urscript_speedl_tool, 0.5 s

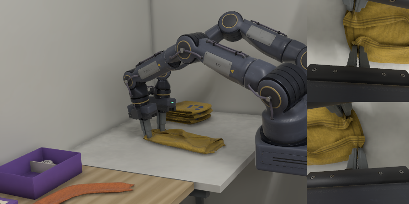R 1 565 1912, -7 99 -10, -70 2 72, 3. L -50 566 1835, 15 99 3, 74 -9 -67, 4. Base. Camera 1362, -1 23 97, 100 5 0

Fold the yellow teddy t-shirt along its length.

speedl(in_tool([0.000, -0.002, -0.010, 0.00, 0.00, 0.00]), a=5) # right
rq_move(244) # right
speedl(in_tool([0.001, 0.002, -0.010, -0.02, 0.00, 0.00]), a=5) # left
rq_move(242) # left
set_base([0.000, 0.000, 0.000])
